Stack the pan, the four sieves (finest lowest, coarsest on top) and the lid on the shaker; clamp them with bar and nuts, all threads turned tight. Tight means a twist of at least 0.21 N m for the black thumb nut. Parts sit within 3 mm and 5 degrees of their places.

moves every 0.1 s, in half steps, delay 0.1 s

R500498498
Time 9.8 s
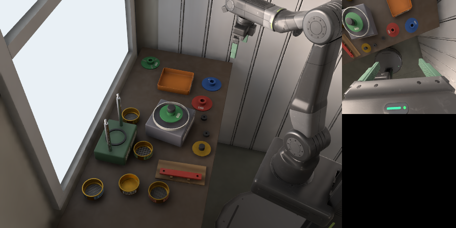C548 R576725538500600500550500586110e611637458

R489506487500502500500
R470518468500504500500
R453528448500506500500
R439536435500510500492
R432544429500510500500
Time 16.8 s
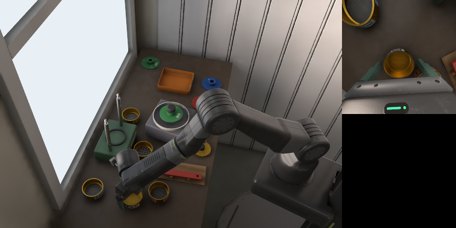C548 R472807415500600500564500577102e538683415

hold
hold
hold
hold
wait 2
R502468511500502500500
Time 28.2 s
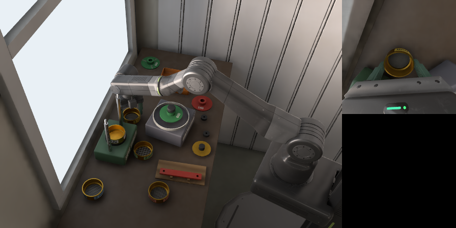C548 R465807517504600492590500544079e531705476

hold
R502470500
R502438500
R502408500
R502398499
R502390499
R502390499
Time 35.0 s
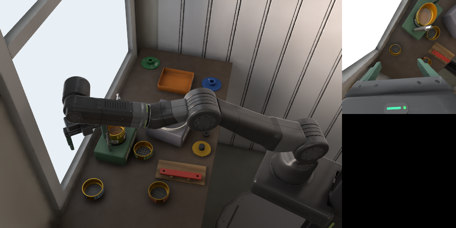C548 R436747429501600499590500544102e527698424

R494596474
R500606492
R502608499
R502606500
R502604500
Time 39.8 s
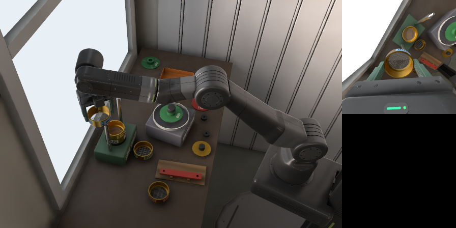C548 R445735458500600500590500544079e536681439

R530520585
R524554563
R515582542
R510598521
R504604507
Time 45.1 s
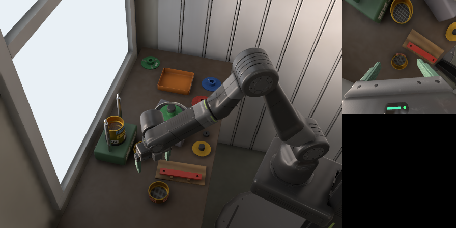C548 R493781429500600500590500544102e559657425

R526576451
R518572465
R512558482
R506542493
R502520499
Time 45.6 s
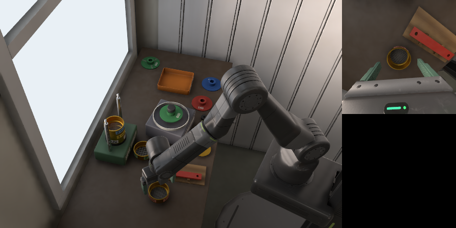C548 R497798421500600500590499544102e553664419

hold
hold
R502516500
R502532500
R502536500
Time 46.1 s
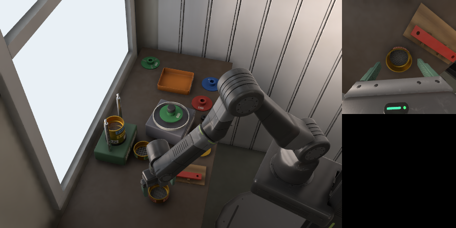C548 R497803421500600500590500544102e549668418

R502528500
R502516500
hold
hold
R503498503500500502464
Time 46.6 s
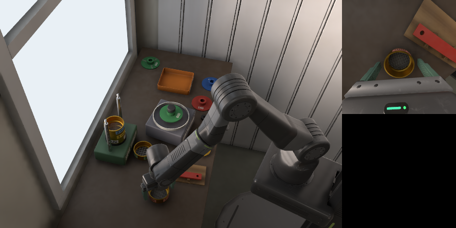C548 R497807421500600500590500544102e547670417

hold
R502498500
hold
hold
hold
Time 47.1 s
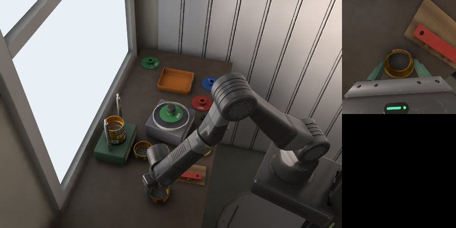C548 R497807421499600500590501544079e547670417

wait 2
R498472508
R494442517
R488418532
R481412547
R476410558
R473414564
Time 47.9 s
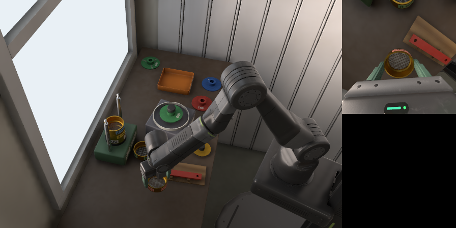C548 R494790429499600500590501544079e556660425

R473416564
R473416564
R473416565
R473416565
R473418565
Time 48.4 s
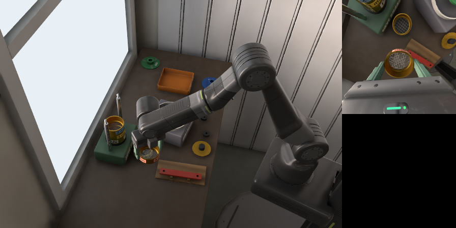C548 R487770444499600500590501544079e561656433

R471418565
R464422566
R458426566
R446438565
R434450563
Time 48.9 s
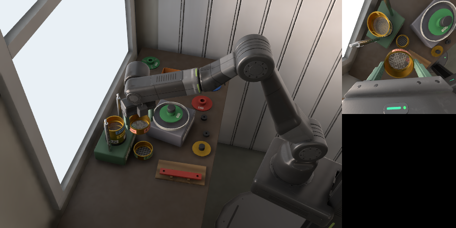C548 R477749461500600500590500544079e561656441

R421474556
R415498548
R425532540
R442558530
R465576517
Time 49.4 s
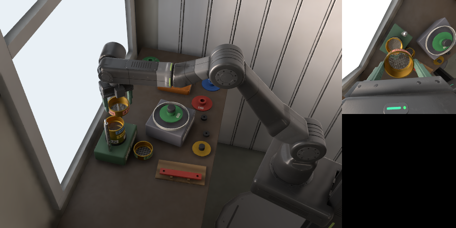C548 R457746476500600500590500544079e544671448

R484580509
R497564503500502500500
R501544502
R504520501
hold
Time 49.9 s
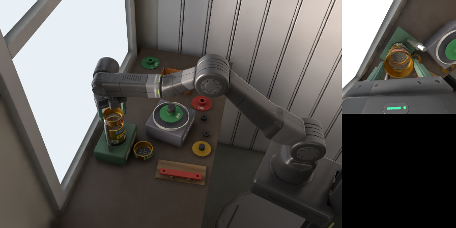C548 R452764478500600500590500544079e537681450

hold
hold
R502504500
R502510500
R502514500
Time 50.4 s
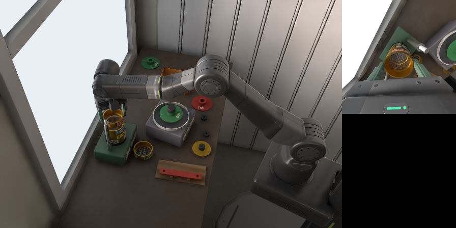C548 R452765478500600500590500544079e537681450

R502512500
R502512500
R502510500
R504506499500498500500
hold
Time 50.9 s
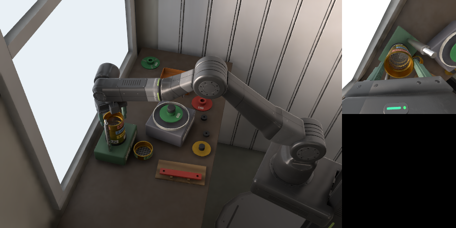C548 R452769478500600500590500544079e536683450

hold
hold
R502498500500500500523
hold
hold
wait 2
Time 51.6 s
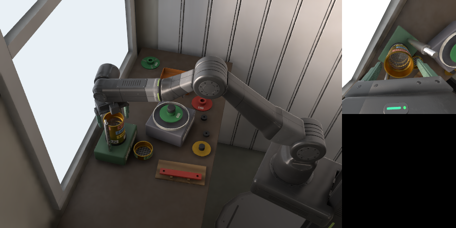C548 R452769478500600500590500544102e536683450

hold
R502470500
R504438501
R506408501500496502500
R511398498500492500500
R524402495500490500500
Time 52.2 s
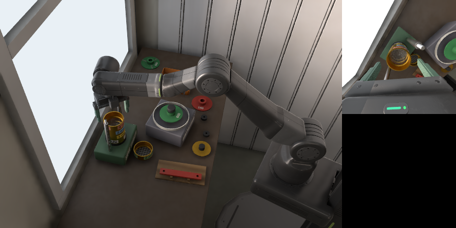C548 R452756478500600500589500546102e539678449

R537422490500488500500
R554456488500488500500
R567494485500488500500
R570536483500486500500
R566568482500484500500
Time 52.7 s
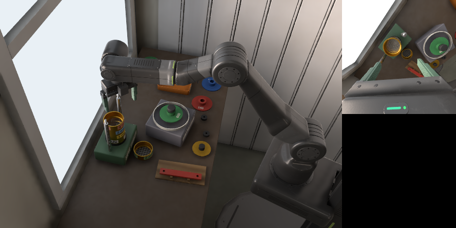C548 R464744475500600500583500555102e552663447

R553590485500484500500
R540598489500484500500
R529602490500484500500
R525604491500486500500
R522606493500486500500
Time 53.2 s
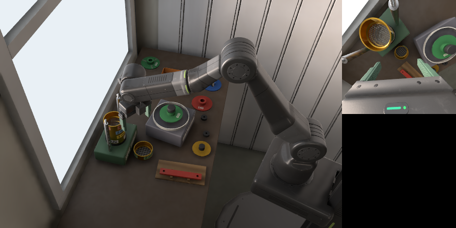C548 R475769471500600500574500567102e551664446

R522604495500484500500
R519596496500486500500
R517586496500488500500
R511566496500490500500
R506544499
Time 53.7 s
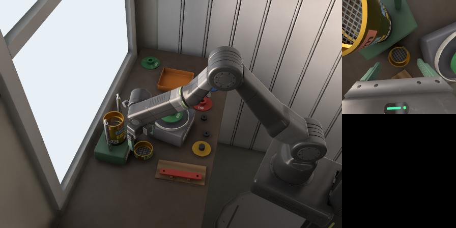C548 R480795470500600500565500576102e543673446

R504522501
hold
hold
hold
R502514500
R502530500
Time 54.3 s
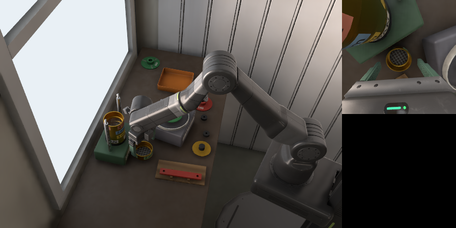C548 R480800470500600500564500577102e541675447

R502536500
R502528500
R502514500
R502504500
hold
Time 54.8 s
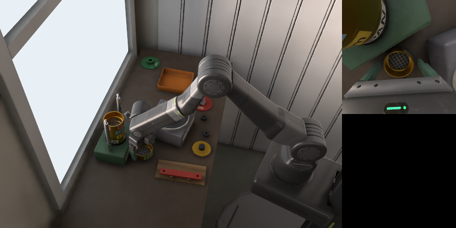C548 R480807470500600500564500577102e538679447

hold
R502498500500500500464
hold
hold
hold
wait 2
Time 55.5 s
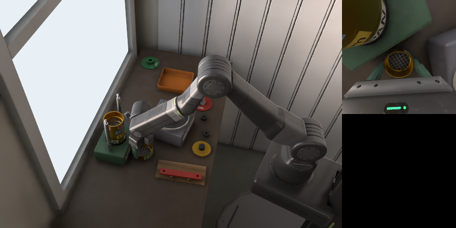C548 R480807470500600500564500577079e538679447

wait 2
R502472500
R502442500
R502414499
R502400499
R502394500
R501394502500502500500
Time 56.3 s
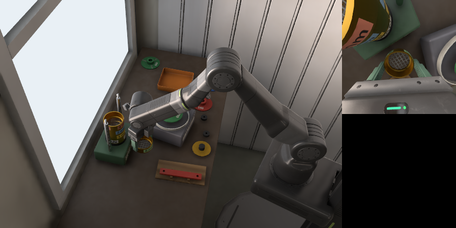C548 R480791470500600500564500577079e545670446

R501394502500504500500
R500394502500506500500
R495394503
R487396505500504500500
R471406510500504500500
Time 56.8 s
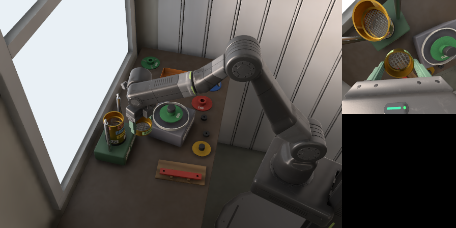C548 R479760470500600500567500574079e558658445

R456422514500504500500
R433442522500504500500
R416464524500506500500
R415490523
R423512521500504502500
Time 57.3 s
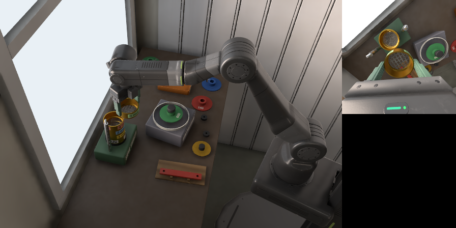C548 R463745475501600500570499571079e547669448

R445536516
R467554509500502502500
R487550503
R498536501
R504520501
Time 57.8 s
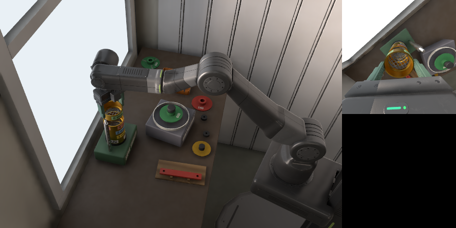C548 R452755478500600500571500570079e538679449

hold
hold
hold
R502502500
R504508501500502500500
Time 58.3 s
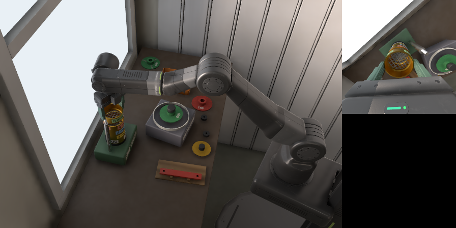C548 R452758478500600500571500570079e538679449

R504514501
R502512500
R502512500
R504512501
hold
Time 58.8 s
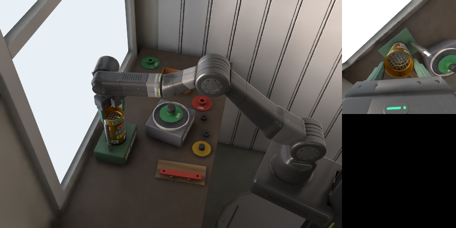C548 R452761478500600500572500569079e537680449

hold
hold
R502498500500500500523
hold
hold
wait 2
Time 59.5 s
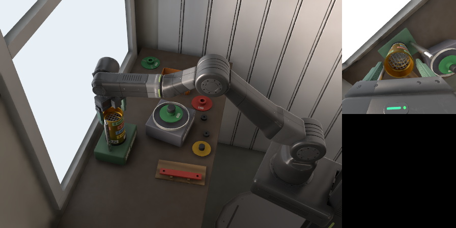C548 R452762478500600500572500569102e537681450

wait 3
R502470500
R504438501
R510412500
R518406500500500500460
R537422500500500500460
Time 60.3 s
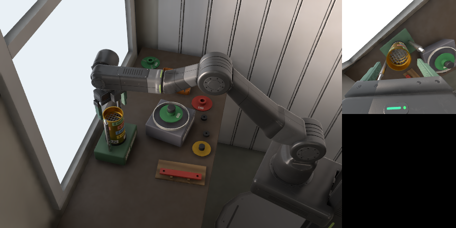C548 R453749478500600500572500569102e541676449

R558450499500500500460
R578488500500500500460
R591520498500500500471
R597544498
R595554497
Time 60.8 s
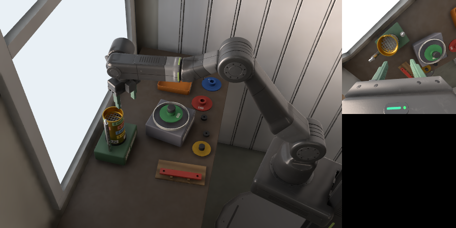C548 R468743478500600500572500570062e553662448

R595558499
R595558499
R595556497
R593556497
R593556499
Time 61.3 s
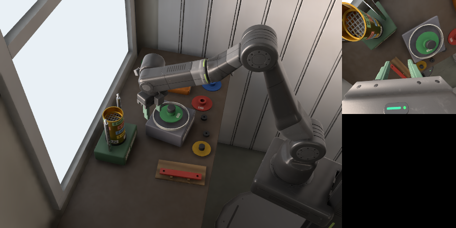C548 R495760477500600500572500569050e569651447

R593558499
R593558497
R593558497
R593556499
R593558499
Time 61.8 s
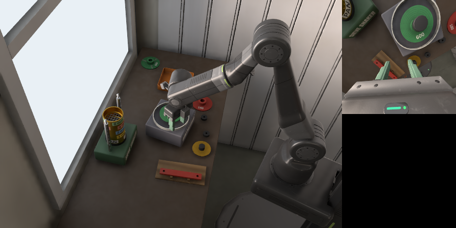C548 R517774476500600500572500569050e574648448

R589564498
R583568497
R568572497
R551570500
R529560500
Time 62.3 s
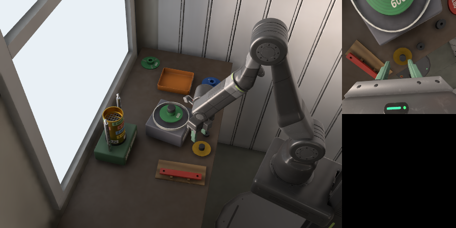C548 R540794476500600500572500569050e568652452

R513542499
R502522499
hold
hold
hold
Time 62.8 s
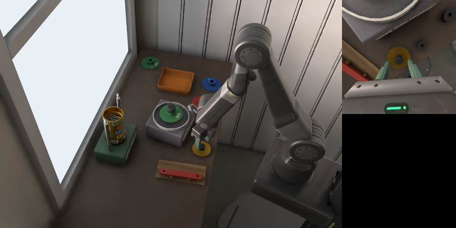C548 R542801476500600500572500569050e563655453

R502516500
R502532500
R500536500
R500528500
R502516499
hold
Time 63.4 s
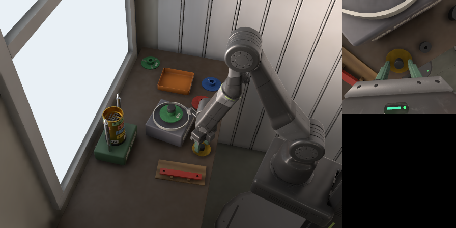C548 R542808476500600500572500569050e557660455

hold
hold
R502500500500500500462
hold
hold
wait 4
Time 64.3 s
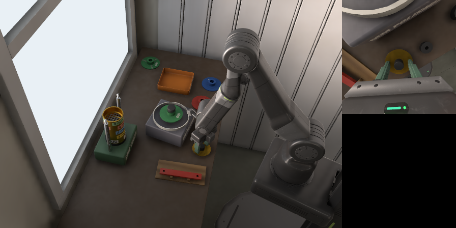C548 R542809476500600500572500569031e556661455

hold
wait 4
R502468500
R500436500
R498408500
R492396498
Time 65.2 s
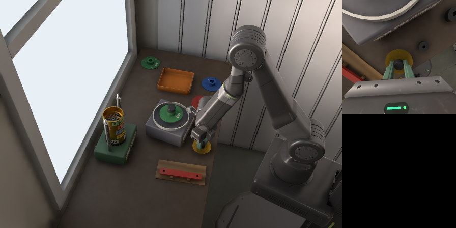C548 R542800476500600500572500569024e567653452

R476392498
R457398498
R439410498
R422422498
R410438500
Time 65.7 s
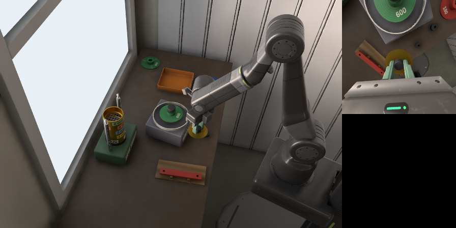C548 R532774475500600500572500569024e582644447

R400450497
R398456497
R398458499
R398458499
R398458497
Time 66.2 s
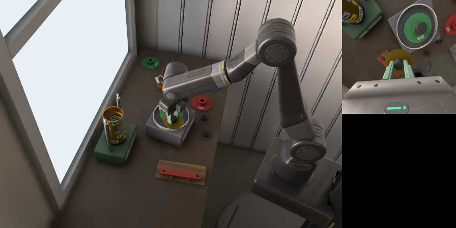C548 R507762475501600500572499569024e575647446

R398458497
R398460499
R397460501
R397462503
R396468507
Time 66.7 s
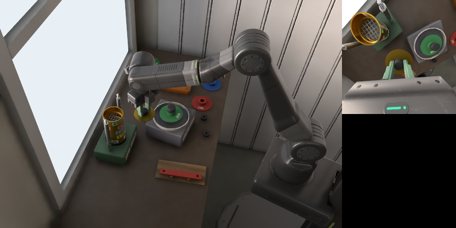C548 R477751475501600500572499569024e556660447

R397474511
R409490514
R427508512
R457524509
R483530504
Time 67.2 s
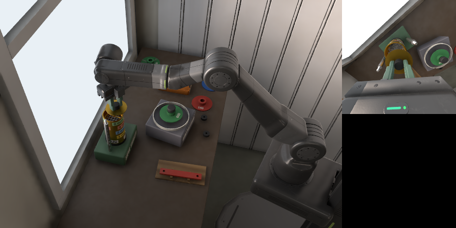C548 R453749477501600500572499569024e539677449

R498518501
R502506500
hold
hold
R504504501
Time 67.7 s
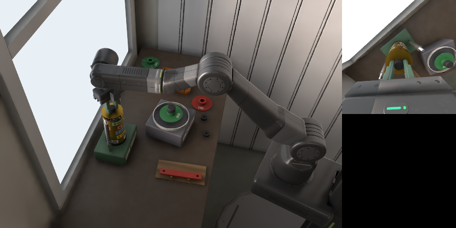C548 R452753478500600500572500569024e539679449

R504510501
R504512501
R502512500
R502512500
R502512500
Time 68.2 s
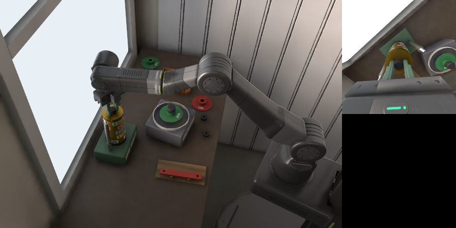C548 R452756478500600500572500569024e538679449

R504506501
hold
hold
hold
R502498500500498502525
hold
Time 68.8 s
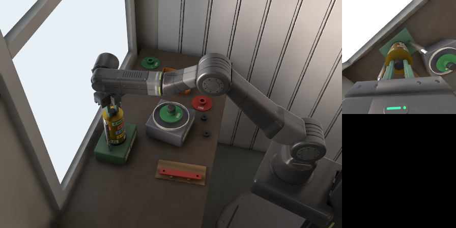C548 R452758478500600500572500569024e538679449

R502498500500500500500
hold
hold
hold
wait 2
R509474498500498500500
